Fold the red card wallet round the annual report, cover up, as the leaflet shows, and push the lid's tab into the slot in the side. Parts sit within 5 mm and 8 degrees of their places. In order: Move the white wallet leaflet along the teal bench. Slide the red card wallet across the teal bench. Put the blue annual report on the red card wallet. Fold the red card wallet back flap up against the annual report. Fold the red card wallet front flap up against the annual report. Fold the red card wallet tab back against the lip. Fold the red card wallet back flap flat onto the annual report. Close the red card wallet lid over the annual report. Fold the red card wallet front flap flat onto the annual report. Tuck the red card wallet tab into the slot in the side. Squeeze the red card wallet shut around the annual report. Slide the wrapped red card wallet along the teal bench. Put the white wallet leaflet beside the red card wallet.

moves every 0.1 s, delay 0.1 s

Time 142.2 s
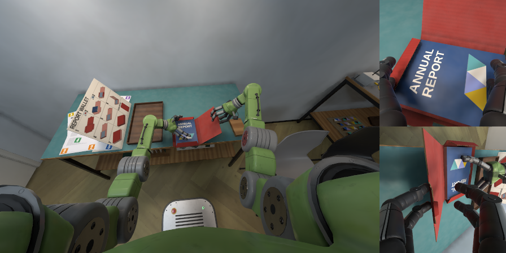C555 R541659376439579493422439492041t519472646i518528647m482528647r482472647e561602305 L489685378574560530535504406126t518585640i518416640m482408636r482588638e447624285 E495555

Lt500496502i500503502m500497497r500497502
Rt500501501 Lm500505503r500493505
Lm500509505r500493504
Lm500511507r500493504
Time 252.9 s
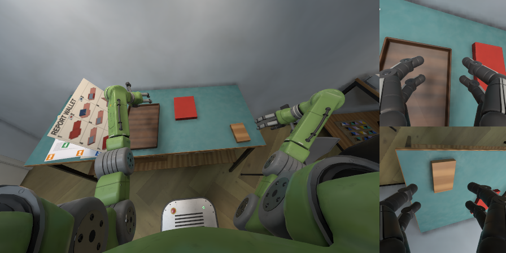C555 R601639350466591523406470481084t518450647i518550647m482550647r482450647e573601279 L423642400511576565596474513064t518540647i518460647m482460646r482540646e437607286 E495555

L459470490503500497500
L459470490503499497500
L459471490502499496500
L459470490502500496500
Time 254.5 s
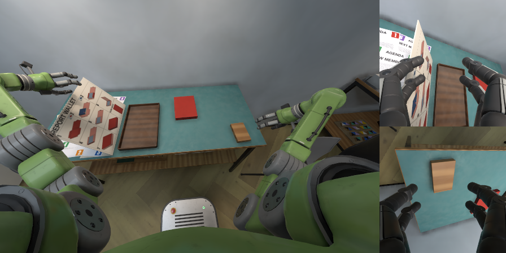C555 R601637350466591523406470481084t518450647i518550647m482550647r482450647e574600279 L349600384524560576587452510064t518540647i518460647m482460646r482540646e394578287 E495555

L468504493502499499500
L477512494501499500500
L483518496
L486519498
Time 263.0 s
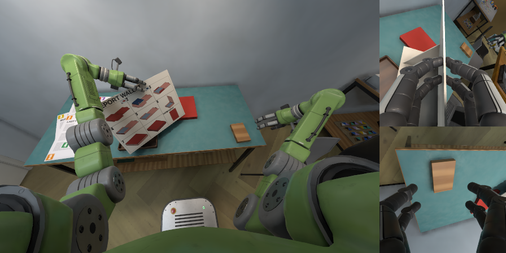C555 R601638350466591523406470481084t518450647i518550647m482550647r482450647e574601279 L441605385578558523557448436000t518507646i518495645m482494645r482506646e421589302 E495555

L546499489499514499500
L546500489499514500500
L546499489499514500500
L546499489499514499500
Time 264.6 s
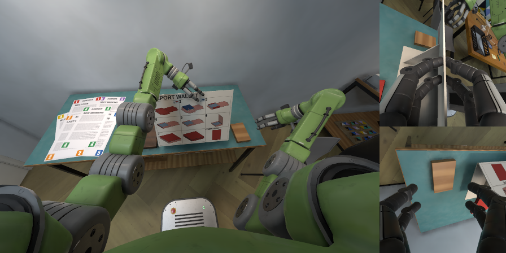C555 R601638350466591523406470481084t518450647i518550647m482550647r482450647e573601278 L512610373576556469505446416000t518507646i518495645m482494645r482506646e456581315 E495555

Re501499502 L502513498t500474484i500534476r500464475e502512501
L499513498
L498508498
hold
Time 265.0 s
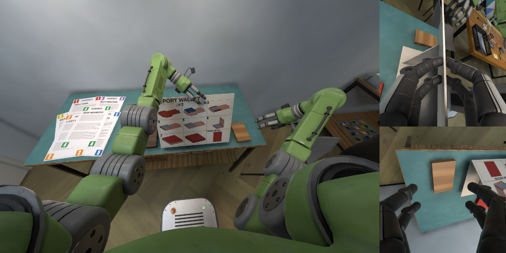C555 R601637350466591523406470481084t518450647i518550647m482550647r482450647e573600278 L514615373576556469505446416000t518507646i518495645m482494645r482506646e457585316 E495555

hold
L499498498500500501500
hold
L498499498
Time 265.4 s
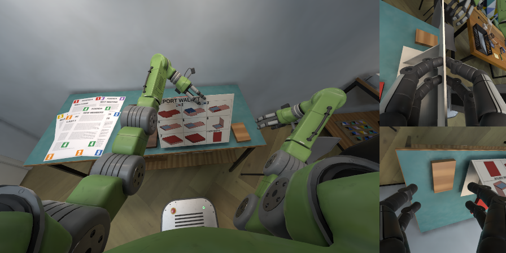C555 R601638350466591523406470481084t518450647i518550647m482550647r482450647e573600278 L514615373576557469505447416000t518507646i518495645m482494645r482506646e457585316 E495555

L498503498
L499507497
L499508497
L499508498
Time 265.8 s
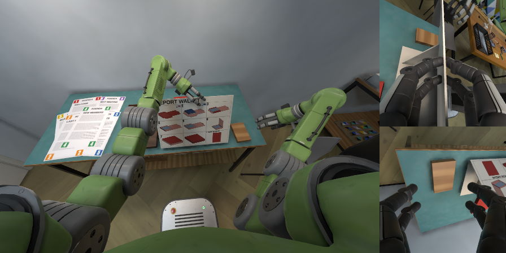C555 R601638350466591523406470481084t518450647i518550647m482550647r482450647e573600278 L514618373576557469505447416000t518507646i518495645m482494645r482506646e457586315 E495555

L499507498m500536473
L499505497
L499504497
L498502498
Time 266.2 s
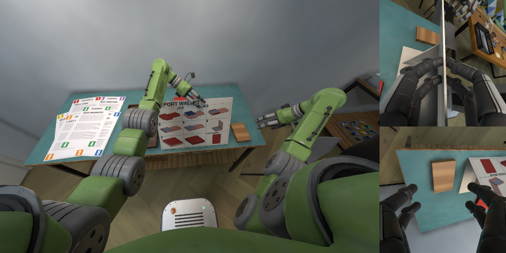C555 R601638350466591523406470481084t518450647i518550647m482550647r482450647e573600278 L514621373576557469505447416000t518507646i518495645m482494645r482506646e457588315 E495555

L498500498
hold
L499499498
hold
L499500498t500480488i500527483m500529481r500471482
Lt500493497i500510496m500511495r500489495
Lt500501500i500500501m500499500r500501500
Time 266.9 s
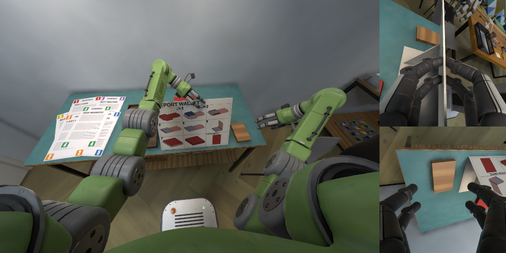C555 R601638350466591523406470481084t518450647i518550647m482550647r482450647e573600278 L514622373576557469505447416000t518507646i518495645m482494645r482507646e457589315 E495555

Lt500501500i500499500m500499500
Lt500501500i500499500m500499500r500501500
Lt500502499i500498499m500499499r500501499
Lt500506499i500493499m500494499r500506499
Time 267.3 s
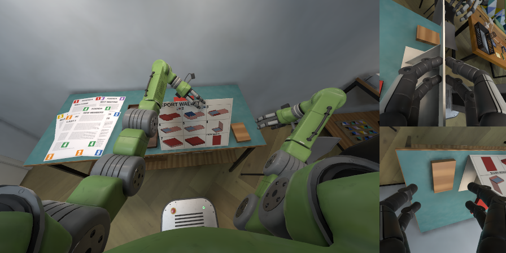C555 R601638350466591523406470481084t518450647i518550647m482550647r482450647e573600278 L514622373576557469505446416002t518510646i518492646m482491646r482509647e457589315 E495555

Lt500512501i500485500m500486500r500512500
Lt500516501i500481501m500482501r500517501
L499499498t500518501i500481501m500481501r500519501
Li500486500m500486500r500515500
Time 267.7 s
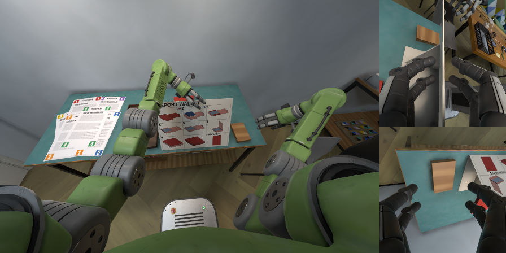C555 R601638350466591523406470481084t518450647i518550647m482550647r482450647e573600279 L514622373576557469505446416032t518524647i518477646m482477646r482522647e457589315 E495555

Li500492500m500492500
hold
hold
L498497499
L494489503
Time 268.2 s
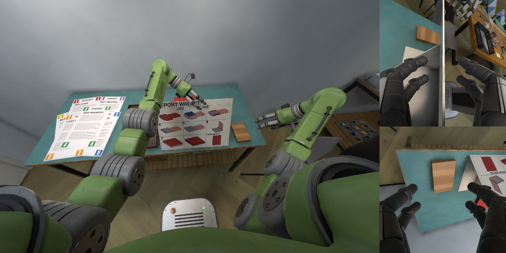C555 R601638350466591523406470481084t518450647i518550647m482550647r482450647e573600279 L514622373576557469505446416051t518534647i518467646m482467646r482534646e457589315 E495555

L490480508
L488475511
L487475511
L483475510502500500500
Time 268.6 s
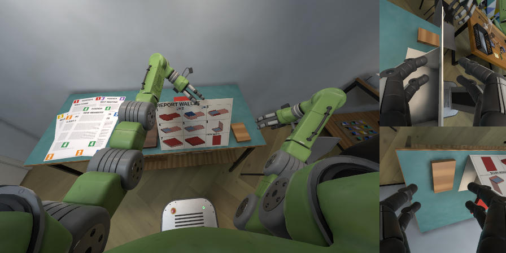C555 R601638350466591523406470481084t518450647i518550647m482550647r482450647e573600279 L510615377576557469505446416051t518534647i518467646m482467646r482534646e456581319 E495555

L477475509505500501500
L468476507509500502500
Re501499502 L460477506512500503500e482494497
L454480506512500504500e480496497
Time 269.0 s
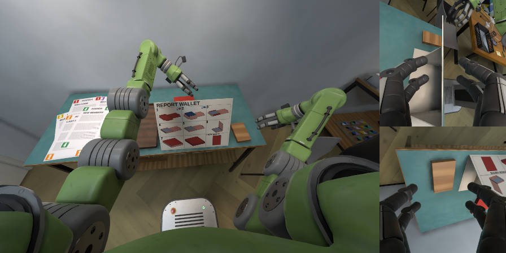C555 R601638350466591523406470481084t518450647i518550647m482550647r482450647e573600278 L501605382575560473506453412052t518534647i518467647m482467646r482534646e451571321 E495555

L453484508512500504500
L451488510512500503500
L450491511513501503500
L449493511513501504500
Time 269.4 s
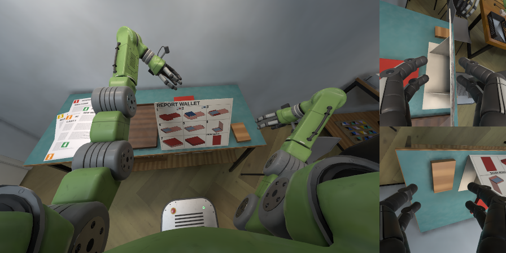C555 R601637350466591523406470481084t518450647i518550647m482550647r482450647e573599279 L483598386572567483508468406052t518534647i518467647m482467646r482534646e442569320 E495555

L452493510512500503500
L470496505507500502500
L490498500
hold
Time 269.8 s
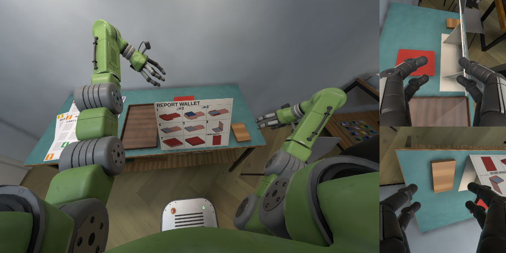C555 R601637350466591523406470481084t518450647i518550647m482550647r482450647e573599278 L463596391569572495509485401052t518534647i518467646m482467646r482534646e433566320 E495555

L501500498
hold
hold
hold
